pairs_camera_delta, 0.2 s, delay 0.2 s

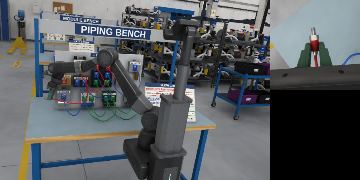R -564 52 1561, -38 89 25, 14 -22 97, 15. Base. Camera 753, 11 -95 -30

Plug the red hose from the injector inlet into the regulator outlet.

position x=+8 y=-48 z=+35 rotation rx=-2.8 ry=+15.7 rz=+6.8 grip=-15 | base forward=+0 left=+0 turn_left=+0.0
